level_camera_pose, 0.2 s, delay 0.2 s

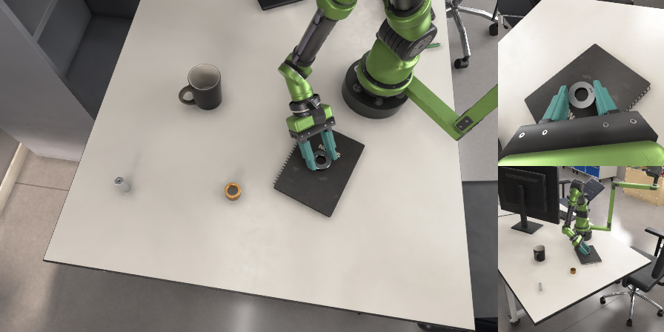R 172 742 327, 34 68 -65, -89 0 -46, 47. Camera 777, 0 92 38, 100 0 0
R543686332534568435411500454047

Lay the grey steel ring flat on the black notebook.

R543686332534568435411500454066
